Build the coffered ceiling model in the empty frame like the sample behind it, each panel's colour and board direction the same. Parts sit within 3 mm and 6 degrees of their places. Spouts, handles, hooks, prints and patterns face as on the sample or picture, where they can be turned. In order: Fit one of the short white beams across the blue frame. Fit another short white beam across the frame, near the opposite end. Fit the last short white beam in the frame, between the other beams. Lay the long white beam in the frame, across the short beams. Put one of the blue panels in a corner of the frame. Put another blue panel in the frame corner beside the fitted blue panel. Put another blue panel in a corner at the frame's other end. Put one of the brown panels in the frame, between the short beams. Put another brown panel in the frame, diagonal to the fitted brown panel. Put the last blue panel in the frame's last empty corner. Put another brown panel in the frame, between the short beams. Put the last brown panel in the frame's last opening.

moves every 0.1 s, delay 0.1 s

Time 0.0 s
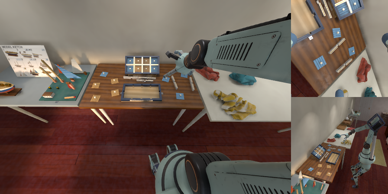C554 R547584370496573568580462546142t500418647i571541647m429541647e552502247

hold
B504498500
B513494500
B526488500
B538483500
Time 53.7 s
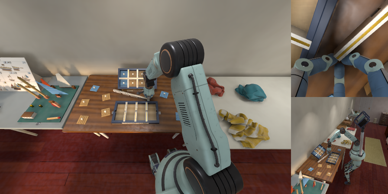C554 R510670378501600500505500600008t500488647i510506646m490506646e529542324

R487473503501503500500
R474471507502506500500t500494500i506503500m495503500
R461480510503509499500t500486500i513507500m487508500
R454491512504511499500t500487500m488507500
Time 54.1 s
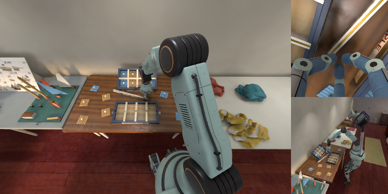C554 R502658380501600502512497599014t500485647i512507646m487507646e528537320

R451500512504511500500
R455505511504510500500
R467509509504507500500
R481511505502504500500
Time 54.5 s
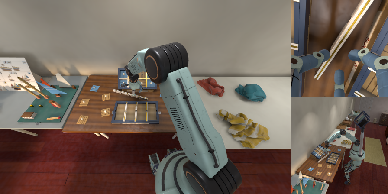C554 R482658385503600508527492596036t500474647i522513646m477513646e517543320

R491508502501502500500
hold
hold
hold
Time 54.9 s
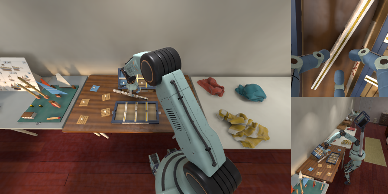C554 R478661386503600509530490595037t500474647i523513646m477513647e514547321

R502506500
R503512500
R503516500
R502518500t500506500i495497500m505497500
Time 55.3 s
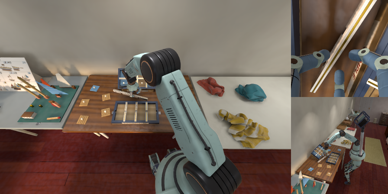C554 R479665386503600509530490595037t500474647i523513646m477513647e514548322

R501517500t500512500i490494500m510494500
R501512500t500512500i490494500m510494500
R501507500t500503499i496498499m504498499
Rt500511494i487492492m513492492
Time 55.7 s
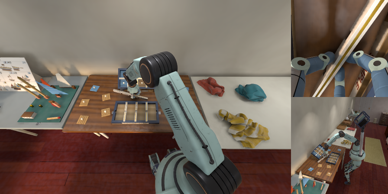C554 R479671386503600509530490595019t500483648i514509647m485510647e513552324

Rt500520487i478485483m523485483
Rt500526484i474483479m526482479
Rt500527484i483483485m517483485
Rt500527484i479483482m521483482
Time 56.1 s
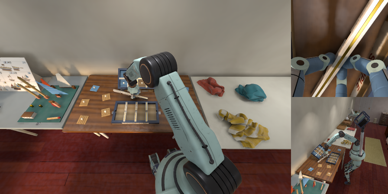C554 R480671386503600509529490595008t500484646i506508642m495508642e513552324

Rt500526485
hold
hold
R500491500t500526484
R501480498
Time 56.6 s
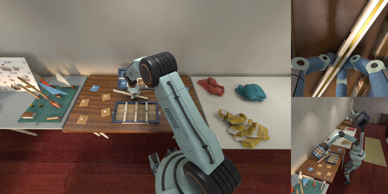C554 R479671386503600509529490595007t500484646i505508642m495508642e513552324

R505472488499497501500
R510469477498495501500
R515477466496493501500
R518487458495491501500
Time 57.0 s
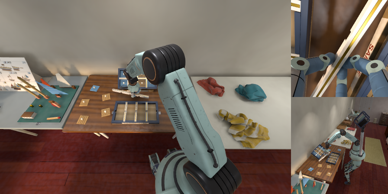C554 R482660380502600508526491596007t500484646i505508642m495508642e516542319

R520494454495490501500
R521498452495490501500
R521500453495490501500
R519502458495491502500
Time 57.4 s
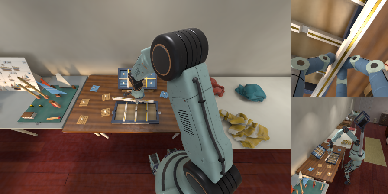C554 R490657361500600502512498599007t500484646i505508642m495508642e522530310

R515505468496493501500
R509507480497495501500
R504505491
R501502497
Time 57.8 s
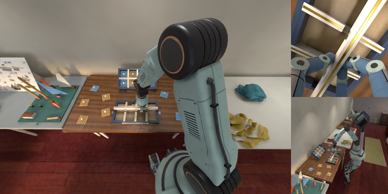C554 R497659346497600496500504600007t500484646i505508642m495508642e525525306

hold
hold
R500504501500501499500
R500507501
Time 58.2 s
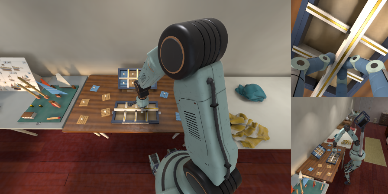C554 R497660346498600496500504600007t500484646i505508642m495508642e526525306

R499508501500501499500
R499507500
R499505498500498500500
R499503497500497500500
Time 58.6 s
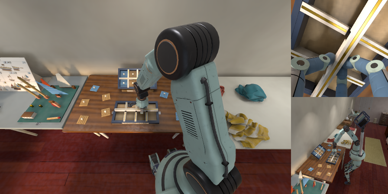C554 R497663346499600496501504600007t500484646i505508642m495508642e524527308

R497504498500499501500
R497504500500501501500
R498503503500501501500
R499502504
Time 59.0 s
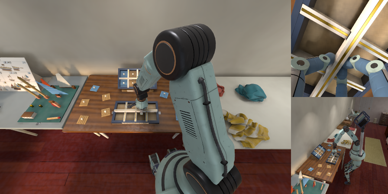C554 R496665345498600496500504600007t500484646i505508642m495508642e523528309

R500503501500500501500
R500504498500501501500
R501506499
R501508500
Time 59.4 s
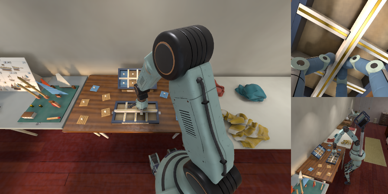C554 R496666345497600496501504600007t500484646i505508642m495508642e523529310

R501509500
R500509500
R500505500
hold
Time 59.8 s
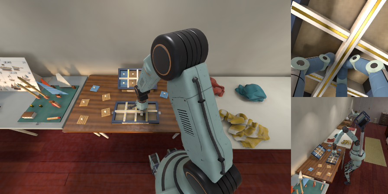C554 R496669346497600496501504600007t500484646i506508642m496508642e522531312

hold
hold
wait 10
R501501500t500514493i489491492m510491492
R501500500t500501500i499500500m501500500
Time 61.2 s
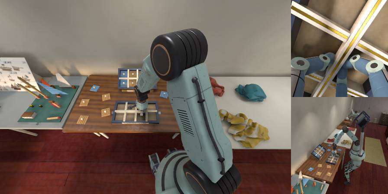C554 R496669346498600496501504600007t500484646i506508642m496508642e522531312

Rt500498500i502501500m498501500
R501500500t500496500i503502500m496502500
Rt500496499i502502499m495502500
hold
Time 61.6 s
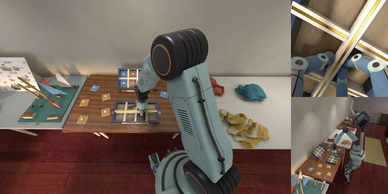C554 R496669346497600496501504600012t500481646i509509643m496509642e522531312

Rt500499500m494502502
R501499500t500501500m493503502
R501492500t500501500
R503483501500499500500m492503503
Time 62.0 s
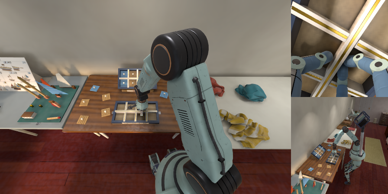C554 R496669346497600496501504600016t500479646i510511643m494510641e522531312

R513475507500496500500i502500501m493502502
R524473514501493500500t500499500i506501502m494500502
R535481521501490500500i507501503m495500502
R542491525501488500500i506500503m494500503
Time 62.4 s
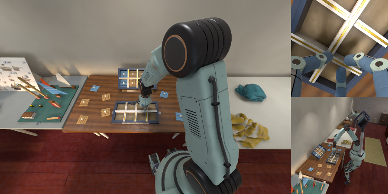C554 R503658350497600497493503600023t500479646i513511644m485512644e528525308

R545497528501487500500t500503499i499497500m500497500
R546499528501486500500t500499501i502500501m498500501
R547500528501486499500t500503499i496497498m504497498
R547501528501487499500t500498501i502501501m498501501
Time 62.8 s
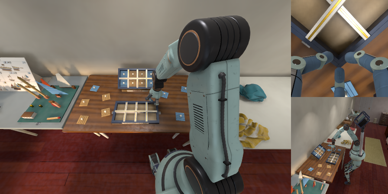C554 R523657362497600497473502596025t500479646i516510646m482510646e537525311

R546501528501487499500t500499501i502501501m499500501
R545500528501486499500t500499501
R546500528501486499500
R546500528501486499500
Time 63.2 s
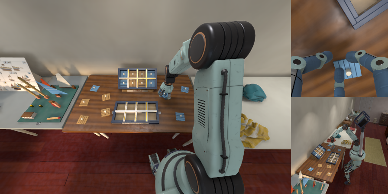C554 R544657375498600497454502589026t500479647i518511646m481511646e546529317

R545501527502487499500
R545501527502487499500
R546500528501486499500
R547500529501486500500
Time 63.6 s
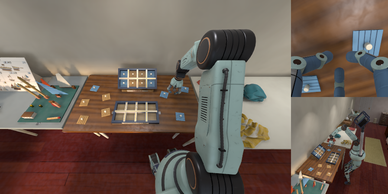C554 R564657387499600498437501577026t500479647i518511646m481510647e556535323

R547501529501487500500
R545501527501487499500
R543502526501487499500
R540503524501488499500
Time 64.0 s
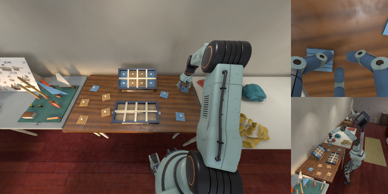C554 R585657399499600499422500562026t500479647i518511646m481510647e566544329

R531507518501491499500
R519510512501495499500
R508507505501498499500
hold
